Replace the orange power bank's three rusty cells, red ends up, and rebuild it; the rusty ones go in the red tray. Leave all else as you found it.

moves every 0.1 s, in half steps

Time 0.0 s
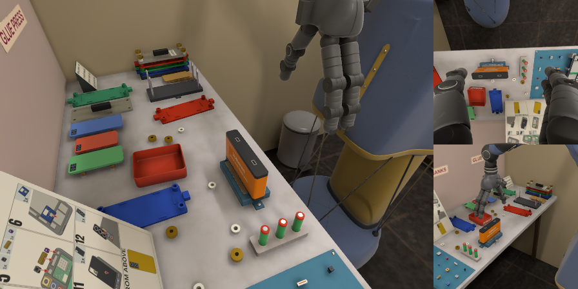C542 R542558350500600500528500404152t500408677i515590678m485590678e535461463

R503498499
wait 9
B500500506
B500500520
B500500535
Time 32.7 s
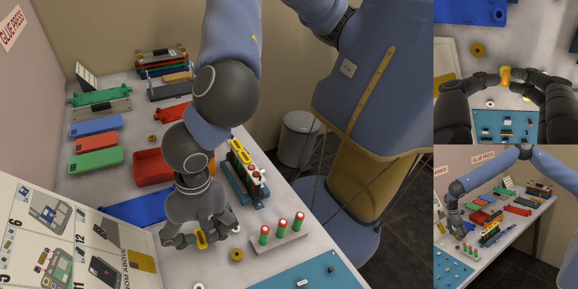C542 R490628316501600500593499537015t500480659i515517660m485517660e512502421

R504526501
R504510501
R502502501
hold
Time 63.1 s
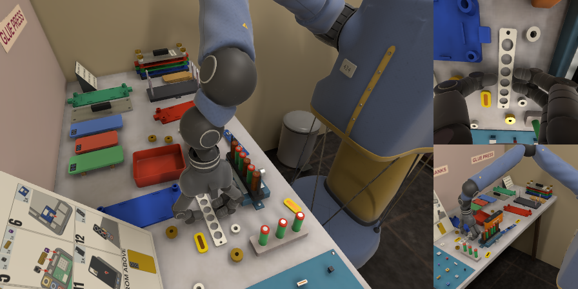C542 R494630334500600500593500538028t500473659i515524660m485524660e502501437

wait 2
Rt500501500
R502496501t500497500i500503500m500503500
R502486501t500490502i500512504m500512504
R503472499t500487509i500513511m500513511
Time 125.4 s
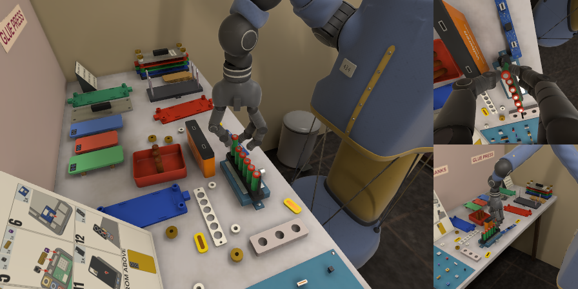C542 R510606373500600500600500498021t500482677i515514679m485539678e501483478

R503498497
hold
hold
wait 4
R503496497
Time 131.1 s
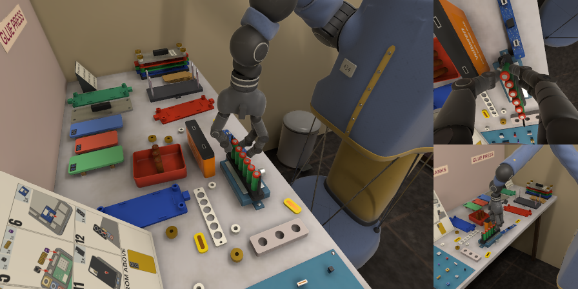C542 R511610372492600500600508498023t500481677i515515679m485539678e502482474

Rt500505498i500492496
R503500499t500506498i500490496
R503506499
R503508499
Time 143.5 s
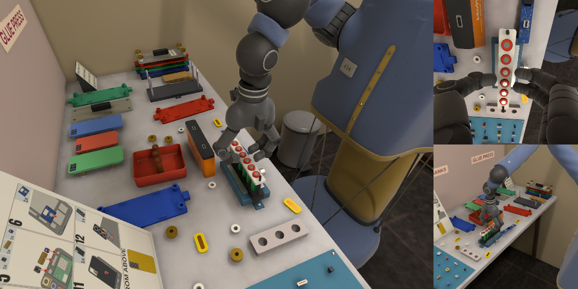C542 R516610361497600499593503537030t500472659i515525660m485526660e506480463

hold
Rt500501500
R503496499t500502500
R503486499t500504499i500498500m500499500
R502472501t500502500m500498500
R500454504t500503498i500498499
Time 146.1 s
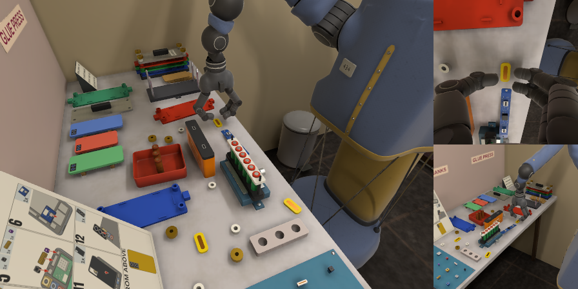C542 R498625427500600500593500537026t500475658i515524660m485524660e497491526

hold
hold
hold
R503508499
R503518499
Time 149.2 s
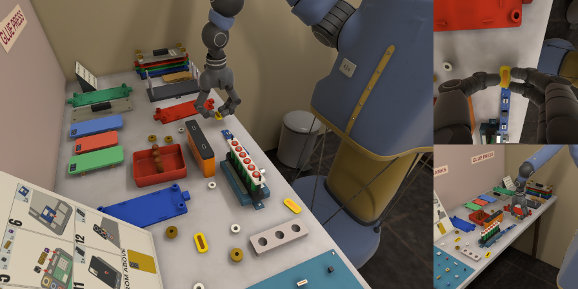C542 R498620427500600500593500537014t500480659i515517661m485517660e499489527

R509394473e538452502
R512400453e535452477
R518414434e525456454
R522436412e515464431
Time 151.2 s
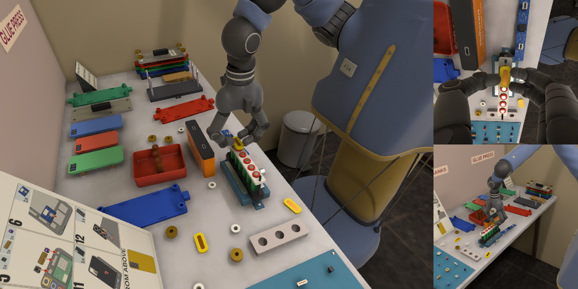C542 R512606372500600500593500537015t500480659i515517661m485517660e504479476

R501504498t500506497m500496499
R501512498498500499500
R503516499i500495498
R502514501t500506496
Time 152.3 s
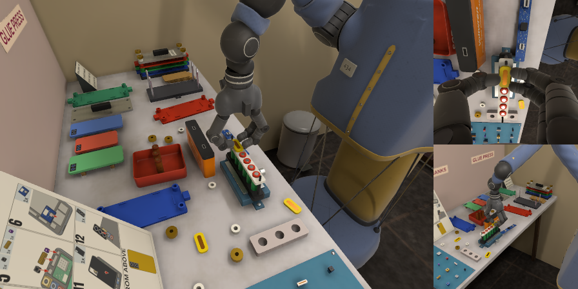C542 R512608372501600499593500537015t500479659i515517660m485517660e502481476

Rt500495500i500505500m500505500
Ri500506500m500506500
Rt500498500
hold
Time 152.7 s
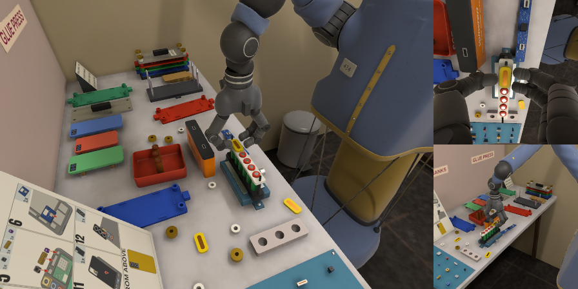C542 R511609372501600499593500537026t500474659i515523660m485523660e502481476

hold
Rt500501500
hold
R503488499
R503474497
R510454491500498500500e521476502
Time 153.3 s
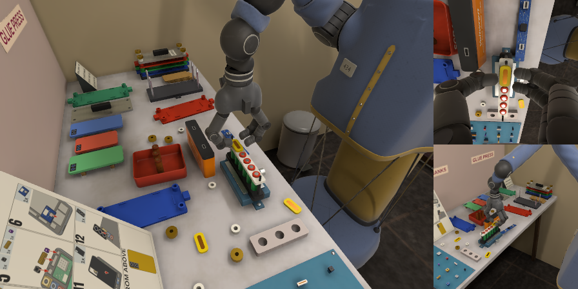C542 R511606372501600499593500537026t500475659i515524660m485524660e503480477

R520444482500494500500
R541448463499490502500
R560460442502488501500
R574476428502486501500
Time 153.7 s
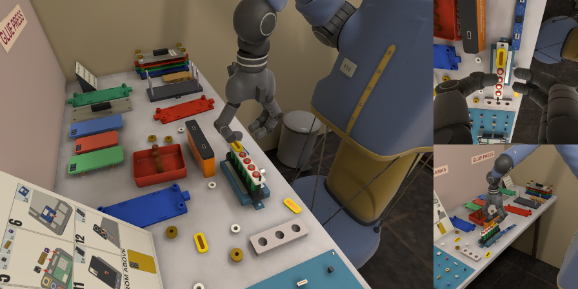C542 R519597365500600499590500543026t500475659i515524660m485524660e509474471

R581488422500486500500e534492421
R579502426500486500500
R578514428500486500500
R572536432500484500500
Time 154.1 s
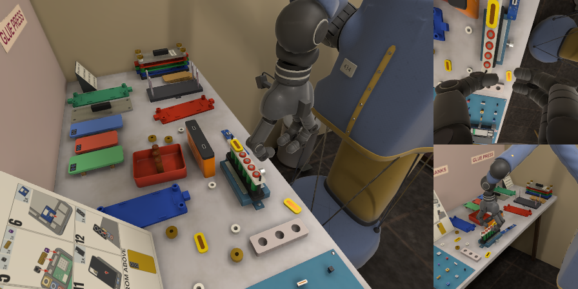C542 R535597349500600500585500552026t500475659i515524660m485524660e517473454

R562558441500486500500
R548580457500488500500e498542430
R530592473498490499500e488546444
R515592489
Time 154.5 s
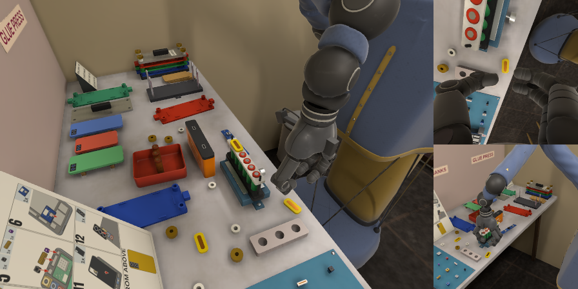C542 R545612340500600501580499560026t500475659i515524660m485524660e518481439

R505578498
R502556501
R501534503
R502514501
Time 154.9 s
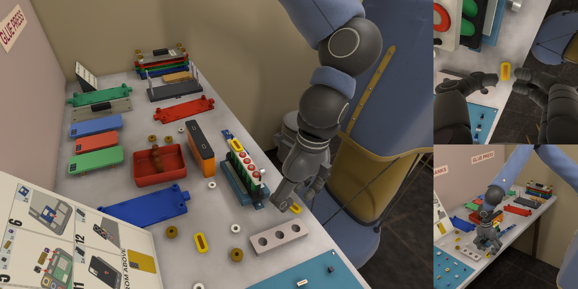C542 R545625340500600500580500560026t500475659i515524660m485524660e514488434

hold
hold
R502510501
R502522501
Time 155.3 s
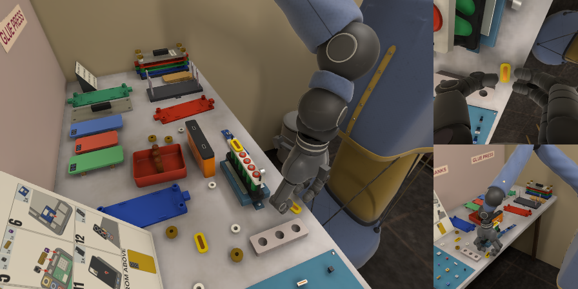C542 R545627340500600500580500560026t500475659i515524660m485524660e513489434

R503528499
R503524499
R503514499
hold
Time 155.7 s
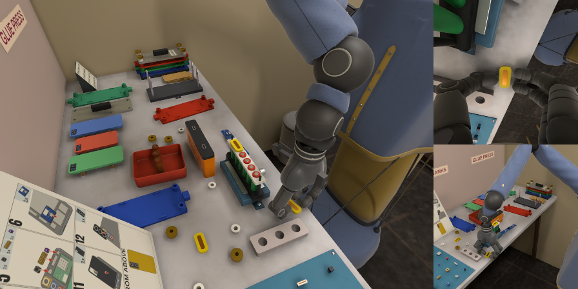C542 R545631340500600500580500560026t500475659i515524660m485524660e512492432

hold
R502498501
hold
hold
hold
R502498501
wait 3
Rt500505500i500495500m500495500
hold
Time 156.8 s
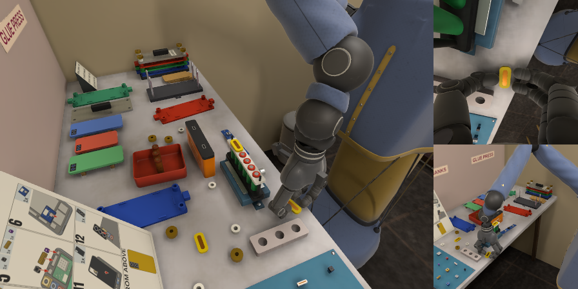C542 R545631340500600500580500560021t500478659i515521660m485522660e511492432

Rt500504500i500495500m500495500
Rt500503500i500496500m500495500
Rt500499499i500499499m500499499
R500500500t500501498i500498498m500498498
hold
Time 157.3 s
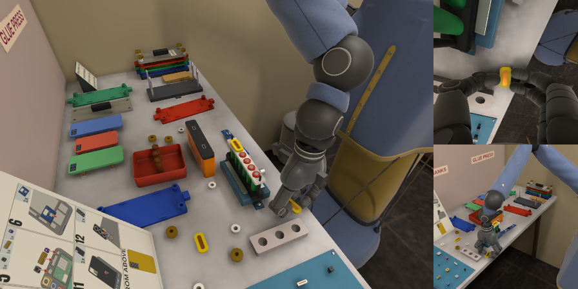C542 R545631340500600500580500560016t500479658i515518660m485518660e511492432

Rt500503499i500498500
hold
Rm500499500
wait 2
R503498499
R503496499
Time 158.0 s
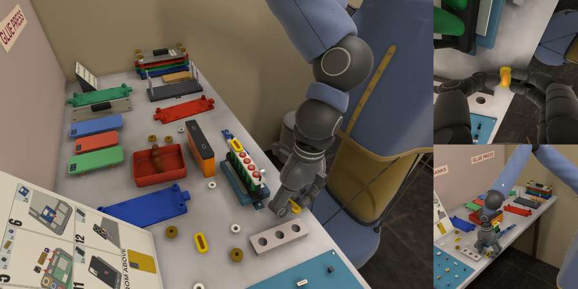C542 R545631340500600500580500560015t500480658i515518660m485518659e511492432

R504488500e508490501
R504474501t500503499i500497499m500497500e510482506
R502452501
R500426500500502500500
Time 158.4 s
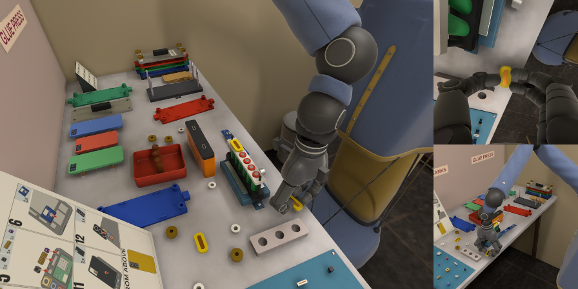C542 R545626340500600500580500560015t500480658i515518660m485518660e513488434

R497406503500506500500t500504498i500496499m500497499
R490390509500512500500e522448548
R475390520500516500500
R456398534502516501500
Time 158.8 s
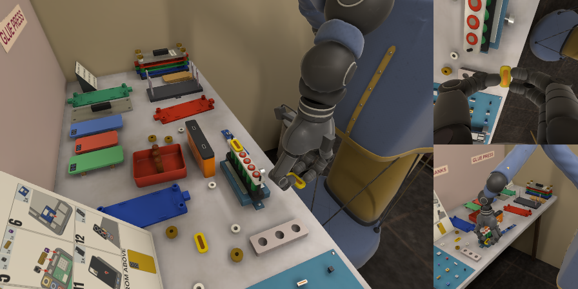C542 R542606342500600499584500554015t500480658i515517661m485517660e517478444

R434426547502516501500
R419458558500516500500e479484574
R412490564500516500500e469500572
R415514563502516501500e465512561
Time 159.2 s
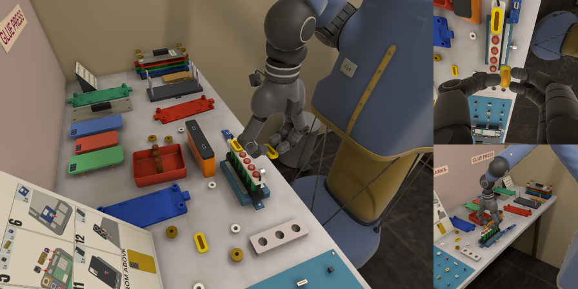C542 R526595353500600499590500544015t500480658i515517661m485517660e513474460

R432534550502514501500e465524540
R460546529502510501500e468526515
R487544510
R500532500
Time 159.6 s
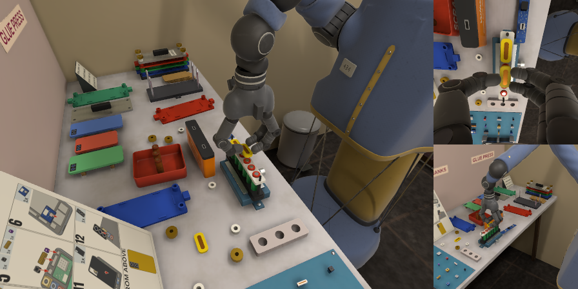C542 R516604361501600500593500537015t500480658i515517661m485517660e507479465

R503516499
hold
hold
hold
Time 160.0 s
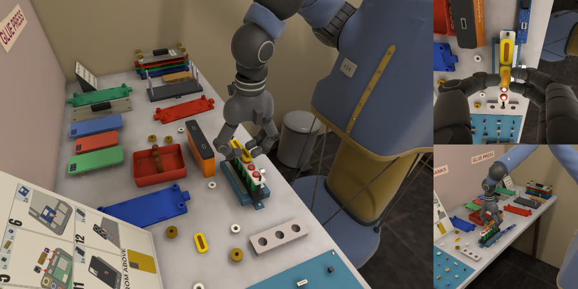C542 R516606361500600500593500537015t500480658i515517661m485517660e506480465

R503500499
hold
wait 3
R503496497
hold
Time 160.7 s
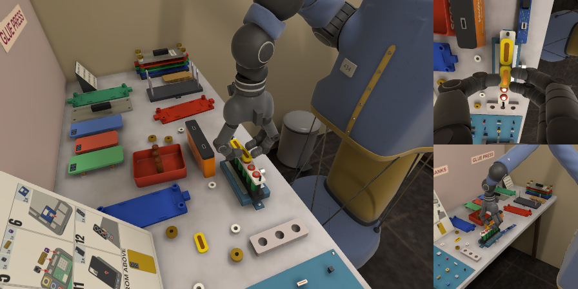C542 R516606361500600500593500537015t500480658i515517661m485517660e506480465

hold
hold
R503506499502500494500t500505498i500495497m500496498
R502512501502500490500
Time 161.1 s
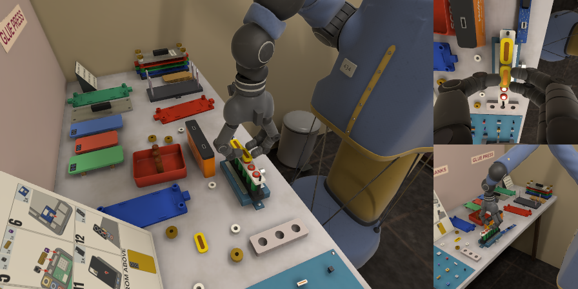C542 R516607361501600500593499537015t500480659i515517660m485517660e506480464

R500516500501500492500
R501514498
Rm500496499
hold
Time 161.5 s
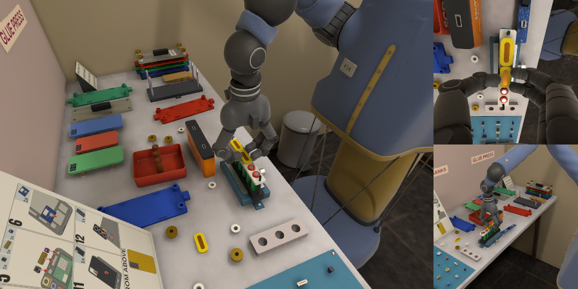C542 R516609361505600501593495537015t500480658i515517660m485517660e504483465

hold
R504502500t500503499i500497499m500498499
R504500500t500499500i500499500m500499500
Rt500498500i500502500m500502500
Rt500497500i500503500m500503500
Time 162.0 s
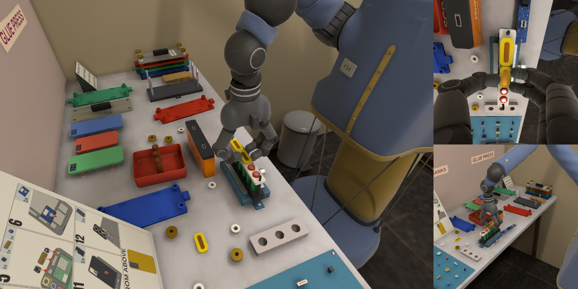C542 R516609360505600501593495537017t500478658i515518660m485518660e504483465

R503498499t500496500i500505500m500505500
Rt500496500i500504500m500504500
Rt500498500i500503500m500503500
Rm500502500
Ri500501500
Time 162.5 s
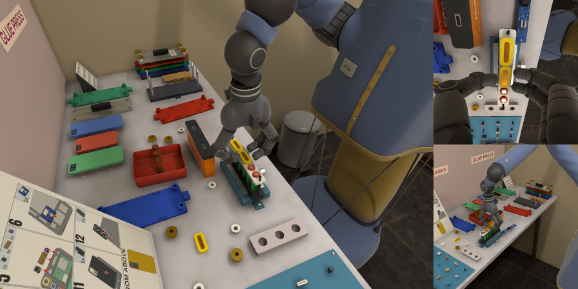C542 R516609360505600501593495537026t500475658i515523660m485523660e504483465

hold
R503496499
R503486499
R501472498
R497456490
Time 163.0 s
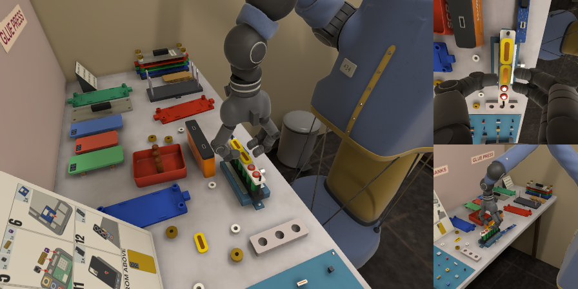C542 R516605360505600501593495537026t500475658i515523660m485523660e504482465

R490444477e527476487
R473448448e531480461
R460462423501500503500
R448478408
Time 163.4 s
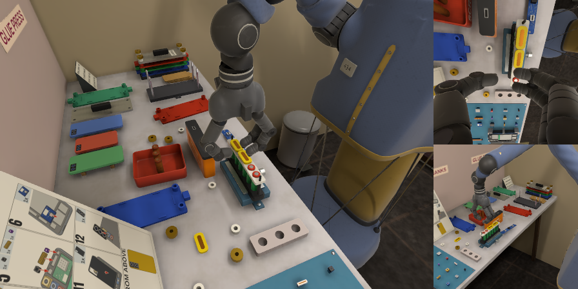C542 R509596349504600501593495537026t500475658i515523660m485523660e510478458

R446490403
R445500405499500504500
R447512406
R451532412498500506500e518544408
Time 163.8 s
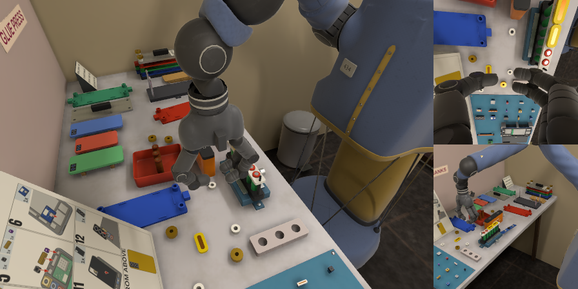C542 R498597329504600501593496537026t500475658i515523660m485523660e515483439

R457556420e509554413
R466578439498500506500e495562431
R475594455
R486596475
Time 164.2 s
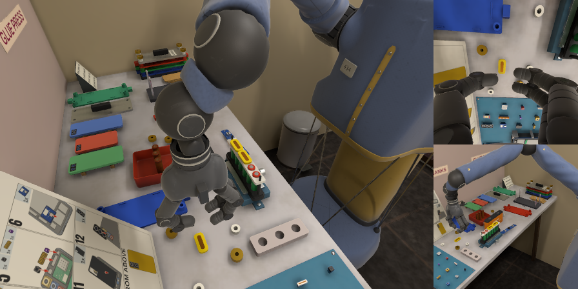C542 R491614317502600501593498537026t500475658i515523660m485523660e516494424

R493584486496500505500
R500560496
R503538499
R502516501499500502500
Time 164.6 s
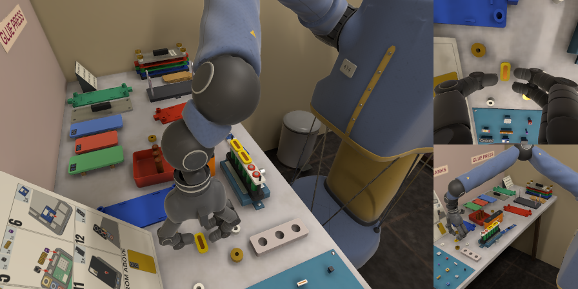C542 R490625316500600500593500537026t500475658i515523660m485523660e512502422

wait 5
R502498501
hold
hold
R502508501
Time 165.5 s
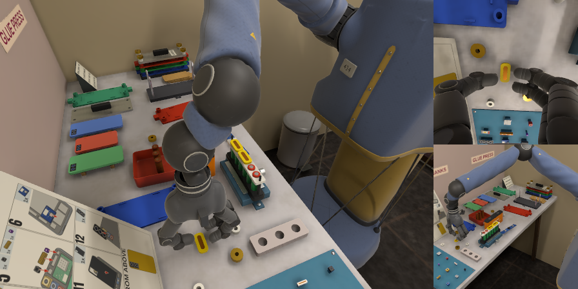C542 R490626316500600500593500538026t500475658i515523660m485523660e511502422

R502520501
R502526501
R502524501
hold
